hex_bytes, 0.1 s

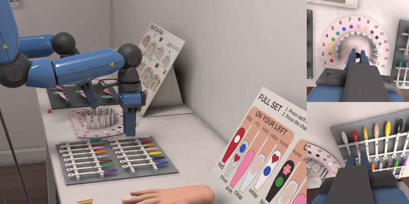R -63 542 1413, 0 100 0, 26 0 -97, 20. L -189 527 1626, 41 91 8, 19 0 -98, 16. Base. Camera 594, 0 31 95, 100 -1 0

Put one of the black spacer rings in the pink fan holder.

80180080F800800800CAC7D7800864800800800FEA800800800
